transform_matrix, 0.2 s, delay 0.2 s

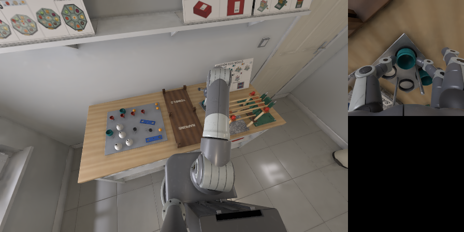R 716 -218 47, 0 0 -100, 91 -42 0, 46, tips 0 -36 176, 30 95 176, 0 33 178, -30 95 176. Base. Head -5 57. Camera 10 151 922, 54 -4 -84, -8 -100 0
matrix: 0.418 0.909 0.003 0.716 0.909 -0.418 -0.001 -0.218 0.000 0.003 -1.000 0.047; gripper: 0.046; thumb: 0.000 -0.036 0.176; index: 0.030 0.095 0.176; middle: 0.000 0.033 0.178; ring: -0.030 0.095 0.176
base: 0.000 0.000 0.000
head: -0.081 0.997

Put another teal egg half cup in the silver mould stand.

matrix: 0.418 0.908 0.004 0.716 0.908 -0.418 -0.002 -0.218 0.000 0.004 -1.000 0.041; gripper: 0.031; thumb: 0.000 -0.028 0.174; middle: 0.000 0.022 0.175
head: -0.080 0.997
